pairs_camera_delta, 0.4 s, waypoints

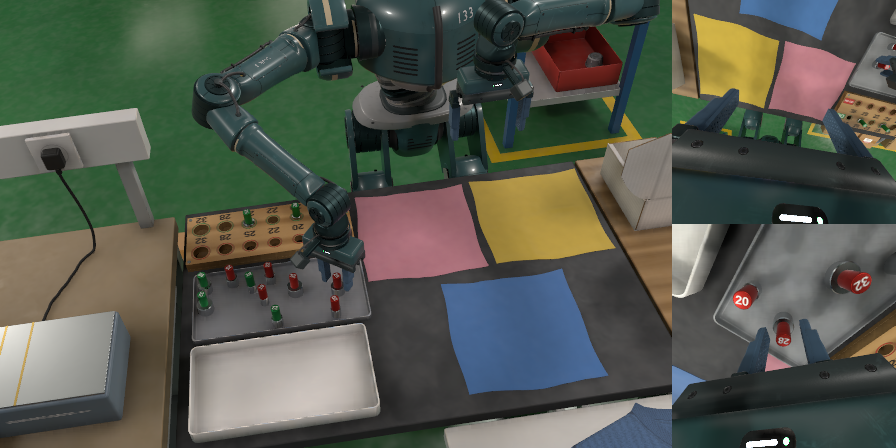R 2 110 1367, 7 69 72, -86 -33 40, 40. L 272 -173 1234, 7 69 72, -99 15 -5, 110. Base. Camera 1097, -7 -69 -72

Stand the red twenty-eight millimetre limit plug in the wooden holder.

R: rotation rx=-0.1 ry=+0.0 rz=+0.0 grip=-4 | base forward=+0 left=+0 turn_left=+0.0
